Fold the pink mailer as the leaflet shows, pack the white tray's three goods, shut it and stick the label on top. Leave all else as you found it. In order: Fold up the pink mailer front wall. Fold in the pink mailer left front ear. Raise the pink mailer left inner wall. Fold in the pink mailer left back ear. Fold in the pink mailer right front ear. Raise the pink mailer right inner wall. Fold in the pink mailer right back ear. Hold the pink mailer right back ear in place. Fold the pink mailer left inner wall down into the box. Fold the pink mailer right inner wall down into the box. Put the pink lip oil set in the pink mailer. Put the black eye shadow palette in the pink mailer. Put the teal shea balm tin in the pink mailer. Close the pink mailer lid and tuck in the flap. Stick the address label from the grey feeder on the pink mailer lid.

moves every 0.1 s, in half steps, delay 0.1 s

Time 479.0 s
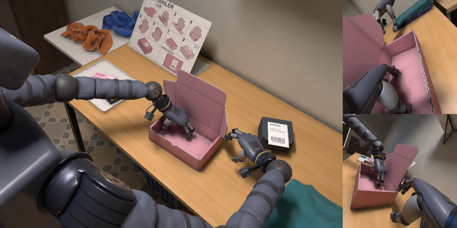C548 R563719407470587540478453586058t515510624i524583625m506584625r490541566l479539559e541677305 L515740442501600500403501525079t516500624i523407625m506407625r490460565l479460559e419670430

R496478480483506488500 L491432496498512499500r500500501l500501501
R495476478483508488500 L484418491498518499500
R496478479483508490500 L480412491499522497500l500500501
R497480481483506490500 L472412498499512497500
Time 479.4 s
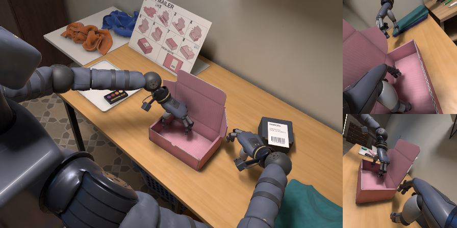C548 R563714403480594529480467592058t515510624i524583625m506584625r490541566l479539559e545671297 L513726440502600500406502535077t515499624i523407625m506407625r490460566l478461560e413664436

R499480482483506488500 L464420506500496500500t500501500
R497478481483506488500 L461438513499480502500
R496478480484506491500 L461460518498470499500e446478526
R498480479483508490500 L463474519498466499500e446480522
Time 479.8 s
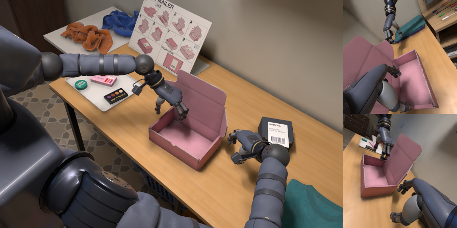C548 R563710398489598518482480596058t515510624i524583625m506584625r490541566l479539559e548664293 L505710442502600500404502529078t515500624i523407625m506407625r490460566l478461560e402658443

R498480479483508488500 L465478519500464500500
R497480481483506488500 L468478518500462500500
R497482481484506491500 L468480517500466500500
R500488489490504493500 L480486511500480500500
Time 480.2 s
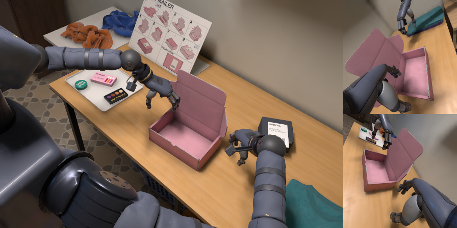C548 R563706393498600506486494599058t515510624i524583625m506584625r490541566l479539559e550659290 L498705446503600500400503502078t515500624i523407625m506407625r490460566l478461560e392655446

hold
hold
hold
hold
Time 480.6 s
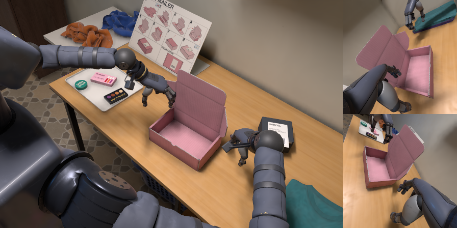C548 R564705392500600503488497599058t515510624i524583625m506584625r490541566l479539559e550658290 L496704447503600500400503496078t515500624i523407625m506407625r490460566l478461560e391655446

hold
R496498500
R495496498
hold
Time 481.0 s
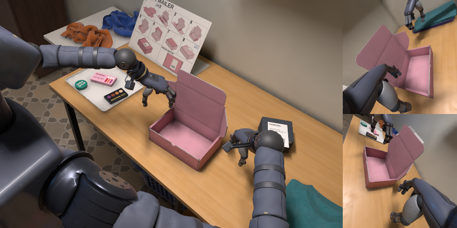C548 R563704392500600503488497599058t515510624i524583625m506584625r490541566l479539559e551658290 L496704447503600500400503496078t515500624i523407625m506407625r490460566l478461560e391655446

R498498499
hold
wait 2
Li500499500
L500500500500498500500t500503500i499495500m500497500r500501506l501501502
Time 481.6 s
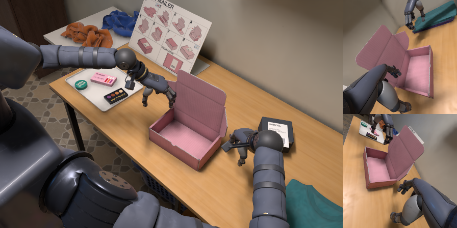C548 R563704392500600503488497599058t515510624i524583625m506584625r490541566l479539559e551658290 L496704447503600500400503496078t515500624i523407625m506407625r490460566l478461560e391655446

Lt500508500i498491500m499493501r499497529l502504516
Lt500511499i498491499m498489500r496471552l498486541
Li498494499m498490500r497439548l493451545
Lt500504499i499497499r499441526l492437526
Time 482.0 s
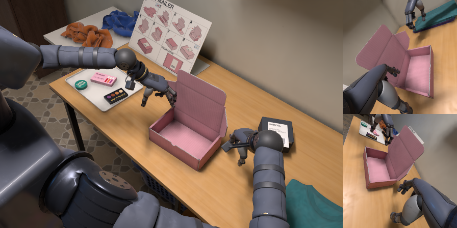C548 R563704392500600503488497599058t515510624i524583625m506584625r490541566l479539559e551658290 L496704447503600501400503496096t515510624i522397625m505398626r488448609l479459590e391655446

Lr501460504l494452504
Lr501483498l499476493
L498500499t500501500l500490495
Rt500499501i499502501
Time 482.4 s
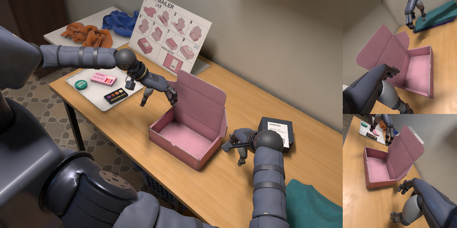C548 R563704392500600503488497599058t515510624i524583625m506584625r490541566l479539559e551658290 L496704447503600500400503496096t515512623i521394624m504394626r488394622l472398603e391655446

Rt500494501i499508501m500504501r500498507l500499502
Rt500486501i498513501m499513501r499504530l502496516
Rt500481499i498518499m499519501r497533552l498514542 Ll500501501
Rt500484498i498512499m498518500r496558547l493549545
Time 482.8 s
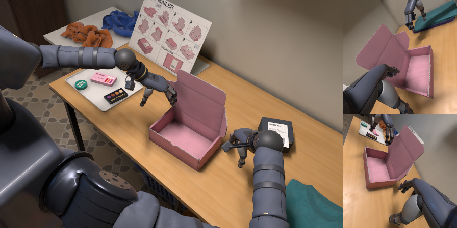C548 R563704392500600503488497599085t515497625i522598626m505595626r489544598l480536579e551658290 L496704447503600500400503496096t515512623i521394624m504394626r488393622l472396602e391655446

Ri499508498m499511499r497557525l492563526 Ll500500501
Rr501538503l495546504
Rr501517498l499524493 Ll500499499
Rl500510496
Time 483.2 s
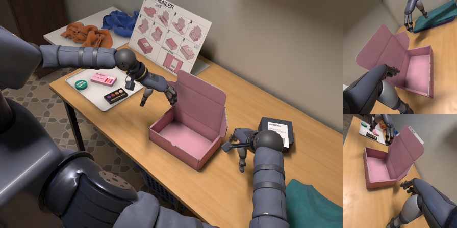C548 R563704392500600503488497599096t515488623i521605624m504606625r487604622l472598605e551658290 L496704447503600500400503496096t515512623i521394624m504394626r488393622l472397603e391655446

Rl500506497 Ll500498499
R498500499 L498500499 B501500499
R495500498 L495500498 B502500498
R493500497499498502500 L489500495 B504500495
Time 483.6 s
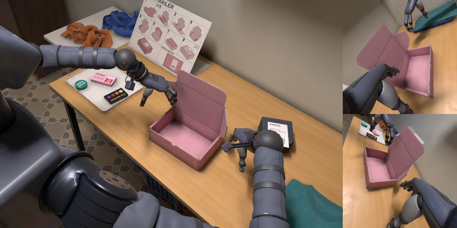C548 R562704392500600503488497599096t515488623i521605624m504606625r487606622l472604602e551658290 L496704447503600501400503496096t515512623i521394624m504394626r488393622l472396602e391655447

R489500495 L486500492 B507500493
R487500494500498500500 L485500489500498500500 B509500490
R485502493 L481502489 B510500488
R481500494500498500500 L474500489499498502500 B512500487
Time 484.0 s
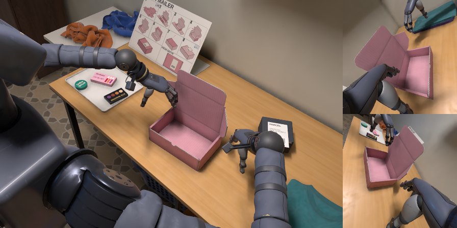C548 R563704390500600503489497599096t515488623i521605624m504606625r487606622l472604602e552657288 L497704446503600500400503497096t515512623i521394624m504394626r488393622l472396602e392655450

R474498495500496500500 L468500488499496502500 B513500486
R472500498500494500500 L463500490500496500500 B514500485
R471502500 L461502489500496500500 B515500484
R469500501500496500500 L460500491500494500500 B516500483
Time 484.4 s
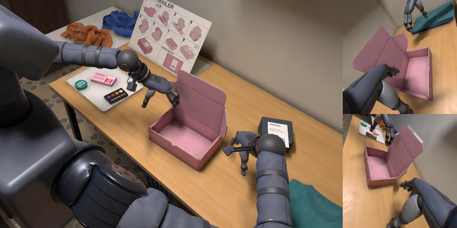C548 R564704389500600503490497599096t515488623i521605624m504606625r487606622l472604602e553657286 L498704445503600501400503498096t515512623i521394624m504394626r488393622l472396602e394656457

R468500503500494500500 L458500490500494500500 B516500483
R468500503500494500500 L457500489500494500500 B516500484
R467500505500494500500 L456500491500494500500 B515500484
R469500506500494500500 L458498492499494502500 B514500484
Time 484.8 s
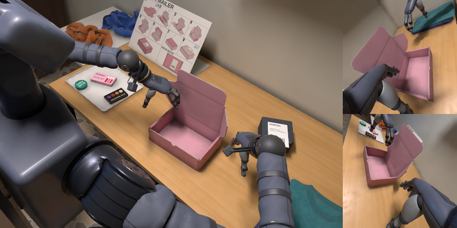C548 R564704388500600503490497599096t515488623i521605624m504606625r487606622l472604602e555657285 L499704445503600501400503498096t515512623i521394624m504394626r488393622l472396602e395656462

R471498507500494500500 L459500493499494502500 B514500485
R473498507499494502500 L461500494500494500500 B513500487
R476500509499494502500 L464500497500496500500e465490500 B511500489
R478500510500494500500 L469500497500496500500e471488500 B510500491
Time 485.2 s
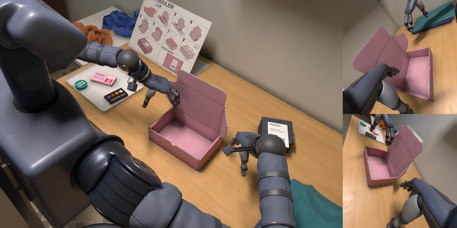C548 R564704389500600503490497599096t515488623i521605624m504606625r487606622l472604602e556658285 L498704445503600500400503498096t515512623i521394624m504394626r488393622l472396602e396655468

R481498509 L472500498500496500500 B508500493
R485500509500496500500 L476500500500496500500 B506500494
R488500508 L484500502
R492500507500498500500 L488500501500498500500 B501500499
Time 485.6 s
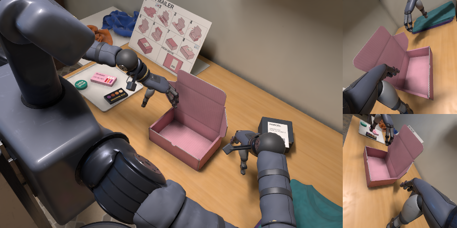C548 R563704390500600503489497599096t515488623i521605624m504606625r487606622l472604602e557660287 L497704446503600501400503497096t515512623i521394624m504394626r488393622l472396602e395653471

R494500508500498500500 L490498502500498500500
R497498507 L492498503500498500500
R499498506500498500500 L497500503
L499500502
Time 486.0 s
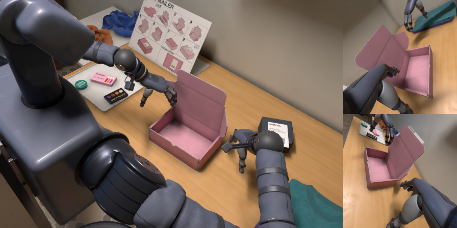C548 R562704392500600502487498599096t515488623i521605624m504606625r487606622l472604602e558661288 L496704446503600501400503496096t515512623i521394624m504394626r488393622l472396602e394653471

R500500500
hold
hold
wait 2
R500498500e502504501 L500498500e500504500
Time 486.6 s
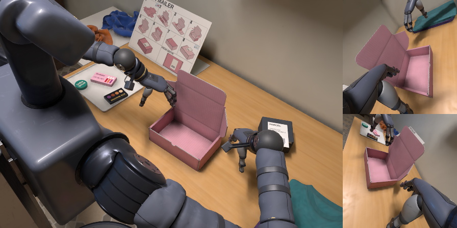C548 R562704392500600502487498599096t515488623i521605624m504606625r487606622l472604602e558661289 L496704447503600501400503496096t515512623i521394624m504394626r488393622l472396602e394653471

Re502510501 Le501508503
Re504514502 Le500512504
Re505518502 Le500516504
Re505522502 Le502520505
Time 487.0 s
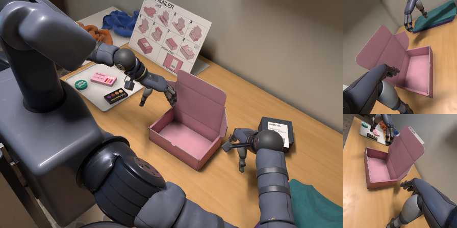C548 R562704392500600502487497599096t515488623i521605624m504606625r487606622l472604602e559664289 L496704447503600501400503496096t515512623i521394624m504394626r488393622l472396602e394656472

Re507526503 Le502522505
Re507528503 Le502522505
Re506528505 Le504522506
Re506526505 Le505522504
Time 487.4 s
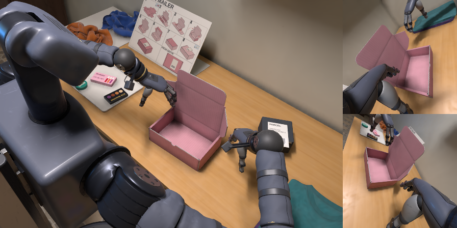C548 R562704392500600503487497599096t515488623i521605624m504606625r487606622l472604602e560668289 L496704447503600501400503496096t515512623i521394624m504394626r488393622l472396602e394659473

Re506526505 Le503522503
R500500500e505522504 L500500500e503520503
Re505520504 Le503516503
R500500500
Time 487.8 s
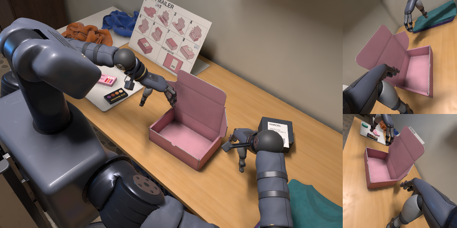C548 R562704392500600502487497599096t515488623i521605624m504606625r487606622l472604602e561674290 L496704447503600501400503496096t515512623i521394624m504394626r488393622l472396602e395664473

Re502510501 L500502500e502508501
hold
hold
L500498500
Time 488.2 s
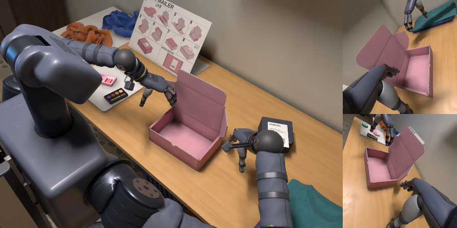C548 R562704392500600503487497599096t515488623i521605624m504606625r487606622l472604602e561676291 L496704447503600501400503496096t515512623i521394624m504394626r488393622l472396602e395666474

hold
hold
L472506533500484500500t500492501i500505501m500505499r500505500l500503502
L444510565500470500500m500505499
L431512576500464500500i500506501m500505500l500503502
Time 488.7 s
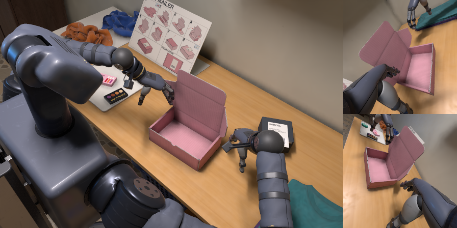C548 R563704392499600503487497599096t515488623i521605624m504606625r487606622l472604602e561676291 L490705454503600501401503485093t515506624i521399625m504398625r488397622l472398603e387664473

L431512576499464502500t500496501m500502501r500504500l500504502
L432512577499466502500t500499500i500502500m500503500
L435512576500466500500i500501500m500503500
L435512576500464500500t500501500m500502500
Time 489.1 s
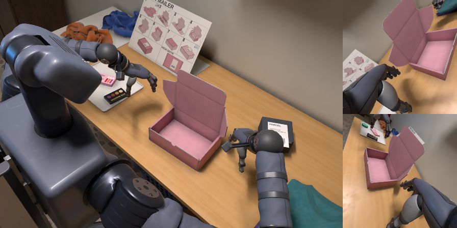C548 R562704392500600503487497599096t515488623i521605624m504606625r487606622l472604602e561676291 L477707468502600501407502463087t515503624i521402626m504401625r488401622l472402605e375661469

L435510576499464502500
L432510577499464502500
L435510576500464500500
L435512576500466500500
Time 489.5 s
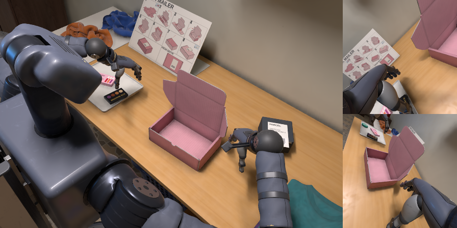C548 R562704392500600503487497599096t515488623i521605624m504606625r487606622l472604602e561676291 L460710487502600500423502436087t515504624i521402625m504402625r488401622l472402606e361655462

L435512576499466502500
L432512577499464502500
L432510577501464503500
L435510576502466501500
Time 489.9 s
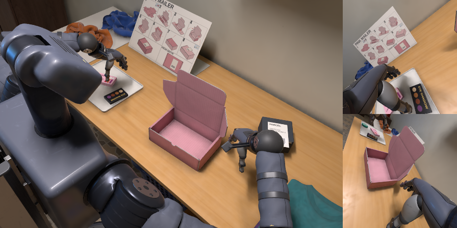C548 R562704392500600503487497599096t515488623i521605624m504606625r487606622l472604602e561676291 L448712502501600500440500420087t515504625i521402625m504402625r488401622l472402606e356653459

L436512574500466500500
L439520571500466500500
L444532565499470502500
L464554541499480502500
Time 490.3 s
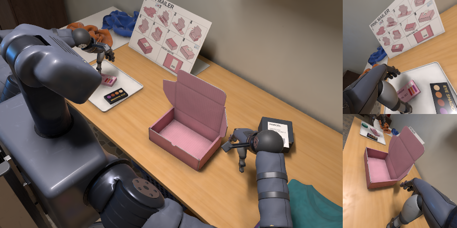C548 R562704392500600503487497599096t515488623i521605624m504606625r487606622l472604602e561676291 L432717519500600500464500407087t515504625i521402625m504402625r488401622l472402606e354652457

L483566519
L496548505502498501500
hold
hold
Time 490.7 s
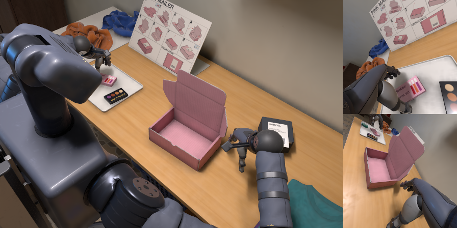C548 R562704392500600502487498599096t515488623i521605624m504606625r487606622l472604602e561676291 L430726522500600500468500405087t515504625i521402625m504402625r488401622l472402606e356654458

hold
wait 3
L502500501
hold
hold
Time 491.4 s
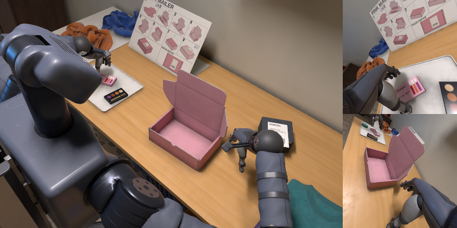C548 R562704392500600502487497599096t515488623i521605624m504606625r487606622l472604602e561676291 L430726522500600500468500405087t515504625i521402625m504402625r488401622l472402606e356654459

hold
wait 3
Le499508497
hold
Le500512496
